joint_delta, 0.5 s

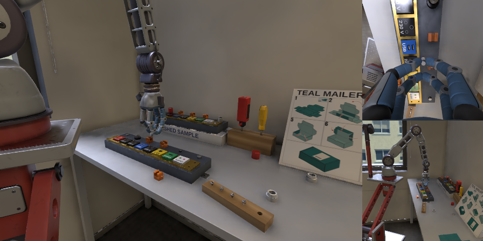R joints 60 38 129 -1 13 3, 430 -362 113, 0 -1 -100, 48 -88 0, 5, tips 19 -8 146, 18 12 146, -18 5 146, -18 -6 146. Torso joints 513. Camera -221 -188 324, 88 -39 -25, -41 -91 -1

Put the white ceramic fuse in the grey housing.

R357541427514531630495t500510496i500486494m500484492r500516492
